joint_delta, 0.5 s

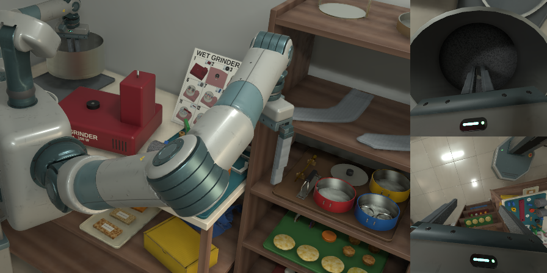R joints -1 121 29 108 -51 102 -149, 401 -448 387, 0 0 -100, 0 100 0, 128. L joints 107 77 -105 62 -92 87 -145, 534 804 110, 9 10 -99, -77 64 0, 14. Torso joints 624. Base. Camera -260 -1080 1012, 54 66 -53, 80 -60 7

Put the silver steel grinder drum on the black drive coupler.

R504495498502497502500500 L538520516570478548544486 T501 B500500500
